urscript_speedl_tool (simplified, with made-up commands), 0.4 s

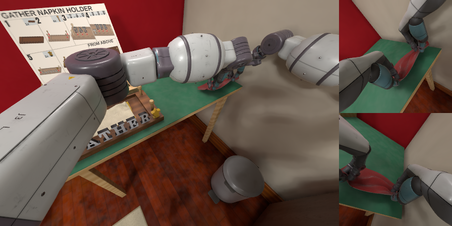R 377 405 652, -1 100 -1, -40 1 92, 0, tips 21 46 154, 31 64 155, 6 65 154. L 246 404 560, 1 100 0, 13 0 -99, 0, tips 21 -51 154, 30 -69 155, 5 -69 155. Base. Camera 458, 0 75 67, 100 0 0

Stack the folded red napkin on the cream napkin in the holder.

right: speedl(in_tool([0.007, 0.022, -0.091, -0.01, 0.00, -0.07]), a=5)
right: rq_move(255)
right: set_thumb([0.000, 0.000, 0.000])
right: set_index([0.000, 0.000, 0.000])
right: set_middle([0.000, 0.000, 0.000])
left: speedl(in_tool([-0.018, -0.022, -0.091, 0.00, 0.00, -0.02]), a=5)
left: rq_move(255)
left: set_thumb([0.000, 0.000, 0.000])
left: set_index([0.000, 0.000, 0.000])
left: set_middle([0.000, 0.000, 0.000])
set_base([0.000, 0.000, 0.000])
